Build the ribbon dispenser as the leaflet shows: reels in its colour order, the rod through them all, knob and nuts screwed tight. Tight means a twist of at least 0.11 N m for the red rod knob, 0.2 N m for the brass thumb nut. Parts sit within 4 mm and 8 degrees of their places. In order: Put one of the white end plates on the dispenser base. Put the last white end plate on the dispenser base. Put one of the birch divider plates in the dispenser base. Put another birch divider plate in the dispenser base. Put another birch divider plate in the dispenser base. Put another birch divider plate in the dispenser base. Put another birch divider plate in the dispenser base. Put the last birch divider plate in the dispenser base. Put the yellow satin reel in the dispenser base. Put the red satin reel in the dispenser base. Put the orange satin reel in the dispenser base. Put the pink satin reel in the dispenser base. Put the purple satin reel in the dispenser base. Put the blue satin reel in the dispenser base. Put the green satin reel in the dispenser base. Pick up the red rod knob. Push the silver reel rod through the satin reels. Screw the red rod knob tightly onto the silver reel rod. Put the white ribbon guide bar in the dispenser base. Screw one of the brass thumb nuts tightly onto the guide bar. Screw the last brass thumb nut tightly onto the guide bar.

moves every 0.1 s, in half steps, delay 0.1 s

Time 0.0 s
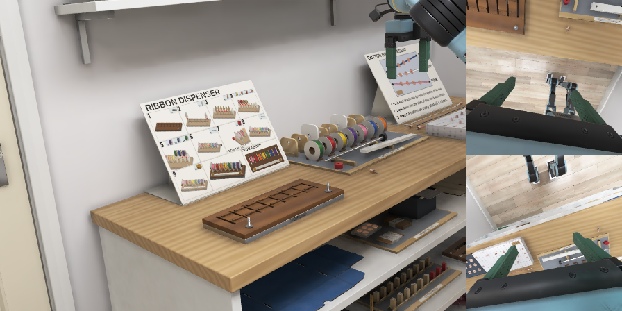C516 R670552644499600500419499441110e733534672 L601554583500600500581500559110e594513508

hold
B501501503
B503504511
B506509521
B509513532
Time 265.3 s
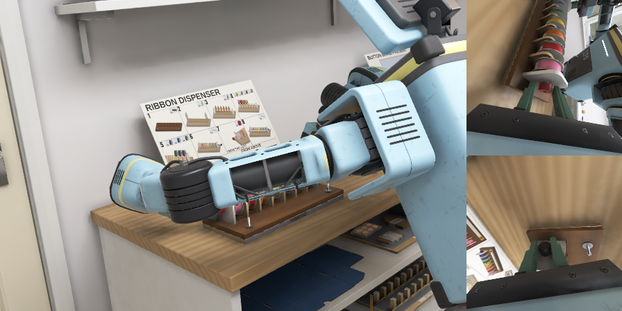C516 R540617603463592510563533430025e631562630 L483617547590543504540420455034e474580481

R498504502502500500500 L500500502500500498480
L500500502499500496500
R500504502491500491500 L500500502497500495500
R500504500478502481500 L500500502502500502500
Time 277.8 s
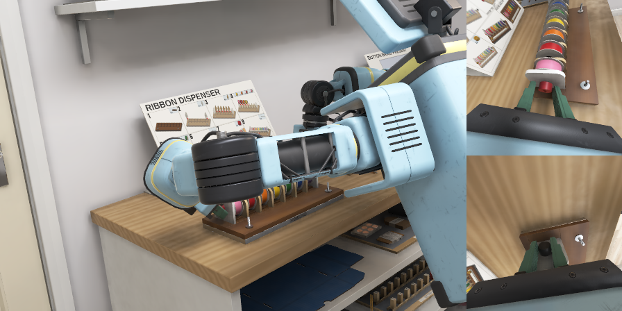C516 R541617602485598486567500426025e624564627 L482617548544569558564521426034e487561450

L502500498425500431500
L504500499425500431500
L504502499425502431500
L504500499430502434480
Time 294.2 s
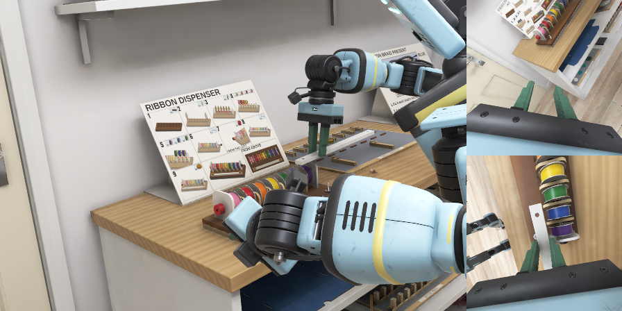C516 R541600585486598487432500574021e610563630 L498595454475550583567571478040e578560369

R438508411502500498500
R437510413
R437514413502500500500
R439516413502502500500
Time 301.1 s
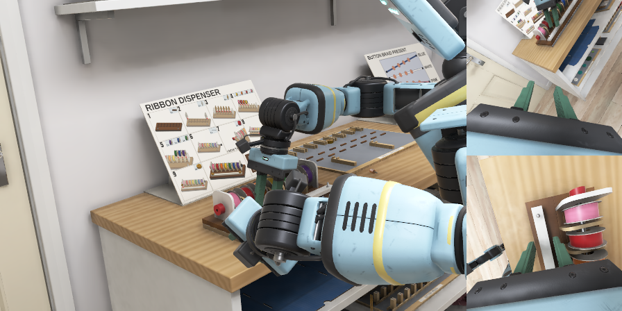C516 R507614546478597489433493574036e580568600 L498595454475550583567571478040e578560369

R502430500
R500448500
R500466500
R500486500
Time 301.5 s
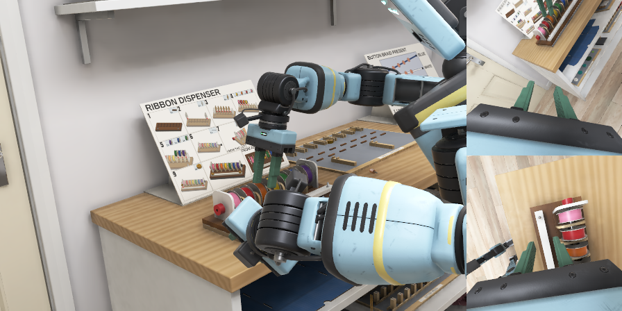C516 R508601546478597489433493574036e580560599 L498595454475550583567571478040e578560369

hold
hold
B501500501
B506498510
B514496526
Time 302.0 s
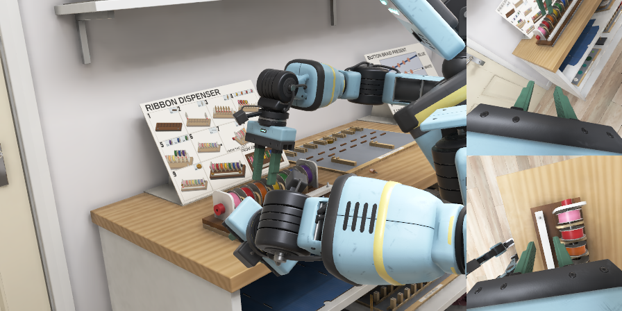C516 R507600545478597489432493573036e578560599 L498595453474550583567571478040e579560370

R498500502 B524494544
B531492556
B534491561
B532492558
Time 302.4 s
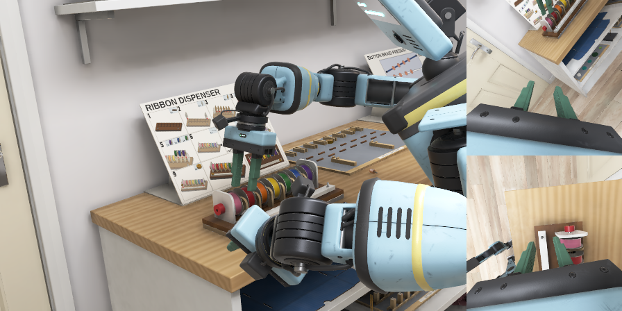C516 R491600534480597485422493562036e554560598 L497595441462550578570571489040e590560371

B526494548
B517496532
B507498513
hold
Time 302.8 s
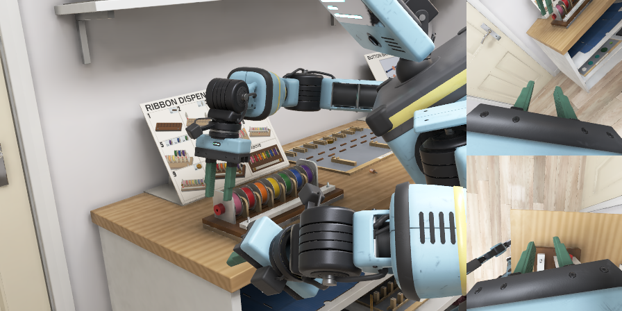C516 R482600525482597484416493554036e538560595 L497595433454550574571571496040e597560373

hold
hold
hold
hold
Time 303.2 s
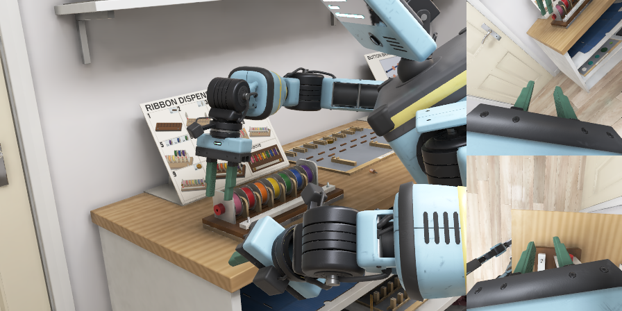C516 R483600525482597484416493554036e539560595 L497595433454550574571571496040e597560373

hold
R505500509
R509500521
R518502543500502498500
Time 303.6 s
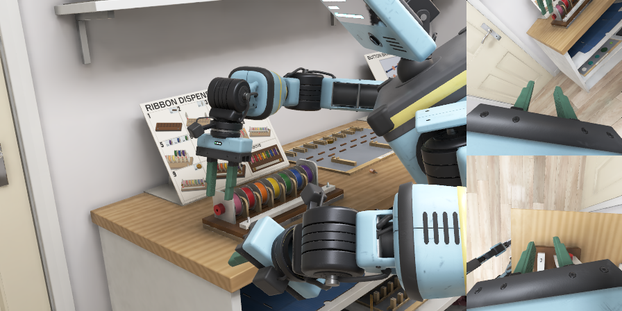C516 R483600526482597484416493554036e539560596 L497595433454550574571571496040e597560373

R526502560
R533502579503504496500
R540502592503504496500
R541502599501504496500
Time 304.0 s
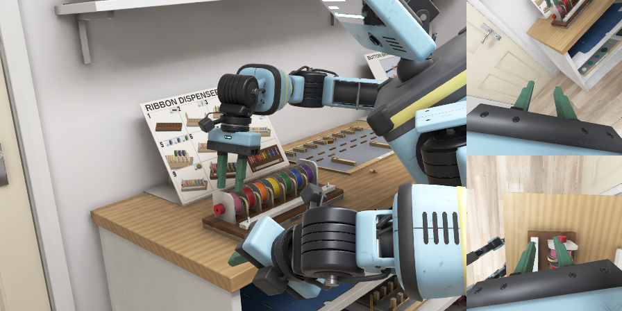C516 R490600543483597485417494556036e545561613 L497595433454550574571571496040e597560373

R542502603501504496500
R542502603503504494500
R541500601503502494500
R539498600503502496500
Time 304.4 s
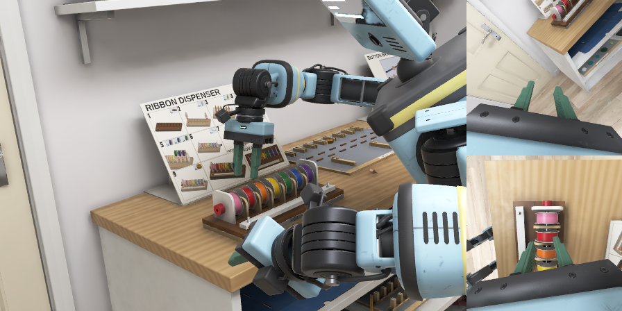C516 R499601565485598486419496558036e557563630 L497595433454550574571571496040e597560373

R540498604503504496500e569498568
R540498602503504494500
R538498602503504496500
R537500600503504496500
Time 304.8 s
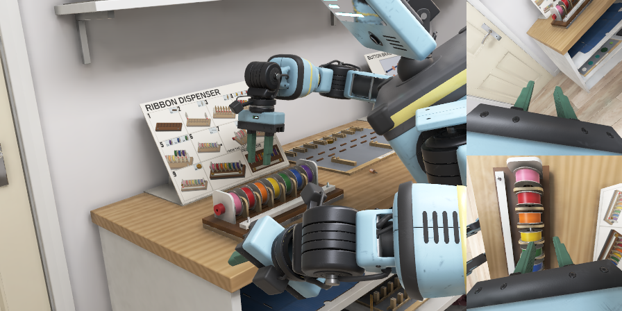C516 R507600585487598488420496560036e568563641 L497595433454550574571571496040e597560373

R538498602503504496500
R538498602503504496500
R538498602503504496500
R539500600503504496500
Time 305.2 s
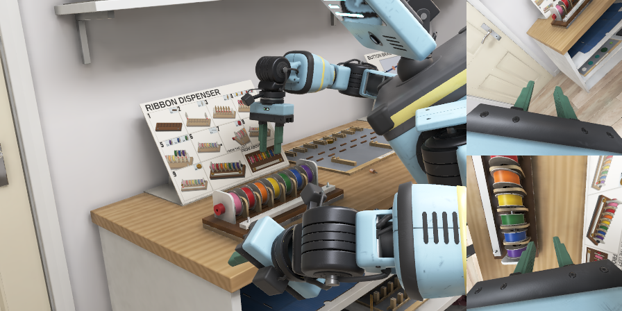C516 R517600610489599490422497563036e588565652 L497595433454550574571571496040e597560373

R540500602503504496500e567496523
R540500602503502496500
R541498601503504496500
R541502601503504496500
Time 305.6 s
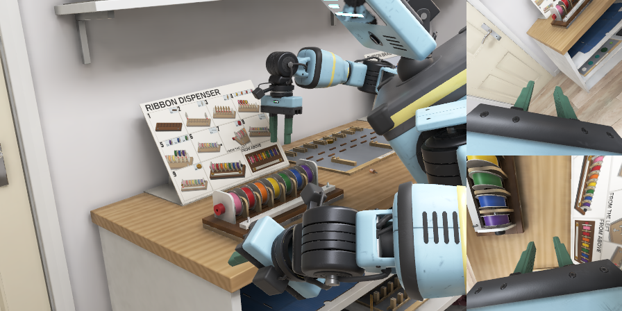C516 R526600632491599492424498565036e602565657 L497595433454550574571571496040e597560373

R541504601503504496500
R545504601503504496500
R545502599503504496500
R545504599505504497500
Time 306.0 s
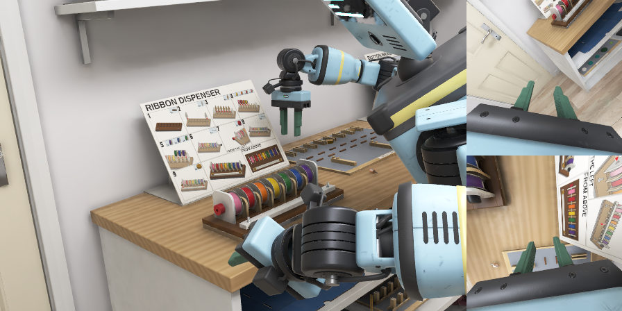C516 R534600651493600493425499566036e611566658 L497595433454550574571571496040e597560373

R545508599
R547510597503504496500
R549510598503504496500
R551512596505504497500
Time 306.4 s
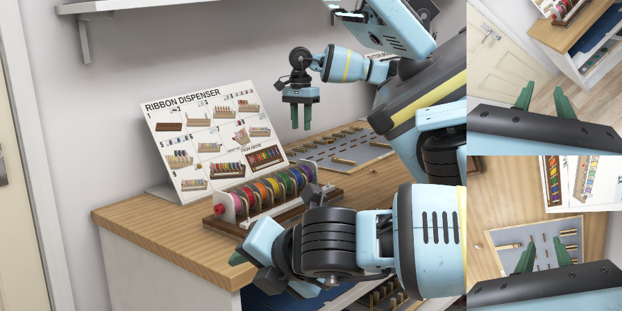C516 R546602675496600495427500569036e620567659 L497595433454550574571571496040e597560373

R553514596504504499500
R554514594504504499500
R554516592503504496500
R556520591503504496500
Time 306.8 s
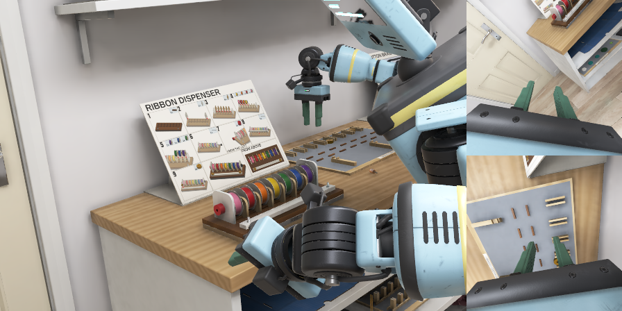C516 R558606696498600497429500571036e624567659 L497595433454550574571571496040e597560373

R555522586505504497500
R550518576
R540514560504502499500
R527512542
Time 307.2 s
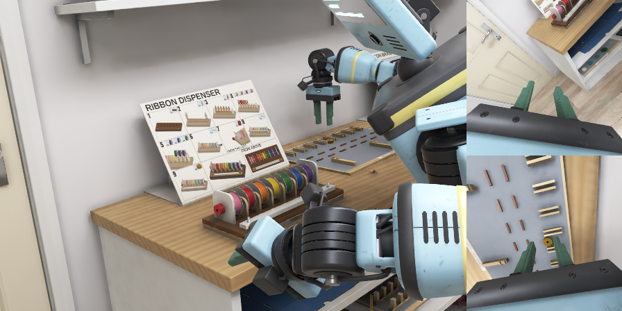C516 R569610712499600499431500572036e623568659 L497595433454550574571571496040e597560373

R515508524
R507502511
hold
R500500500
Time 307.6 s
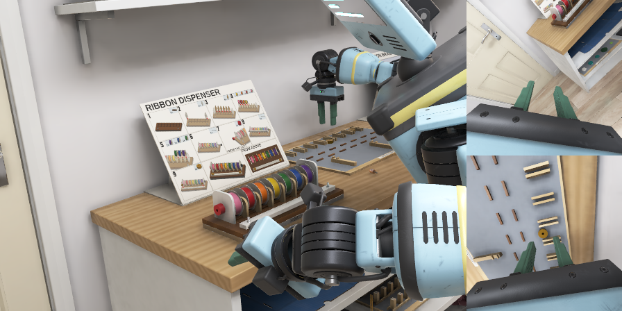C516 R571611715500600500431500572036e623568659 L497595433454550574571571496040e597560373

hold
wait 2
R500508500e500512500 Le500506502
R502520500
R504538499500502500500
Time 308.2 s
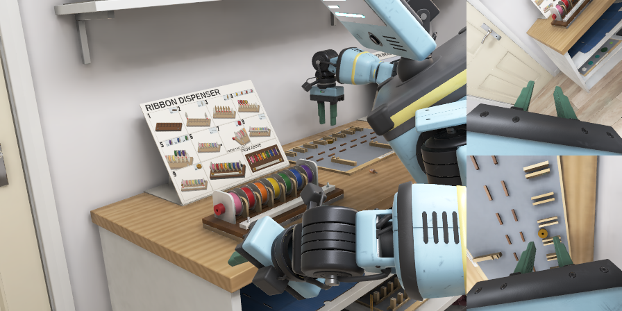C516 R571612715500600500431500572036e623570659 L497596433455550574571570496040e597561373

R505548497
R505552497
R502544498
R502534500
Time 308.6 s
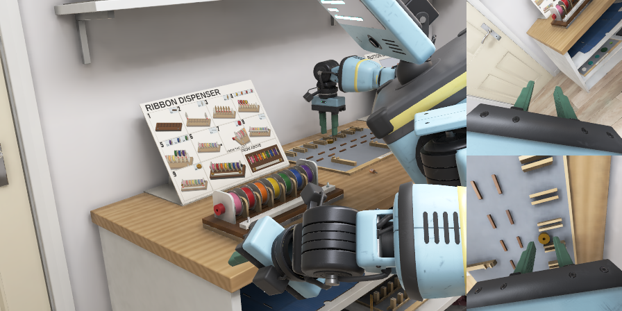C516 R572621715500600500432500573036e625571659 L497595433454550574571571496040e597560373

R500524500
R500514500
hold
hold
